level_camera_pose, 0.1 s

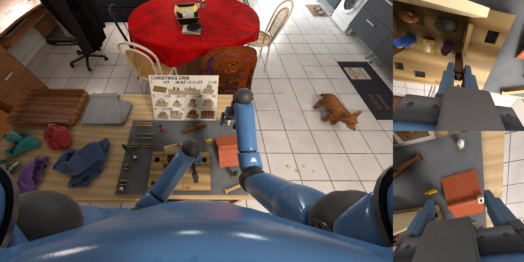R 186 700 456, 0 99 10, 100 0 0, 94. L -21 806 256, 0 100 0, 100 0 0, 19. Base. Head 0 60. Camera 910, 0 87 50, 100 0 0
R546675364500599510600500500094 L495701314500600500600500500019 B500500500 E500500

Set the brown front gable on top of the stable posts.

L495696314500600500600500499019
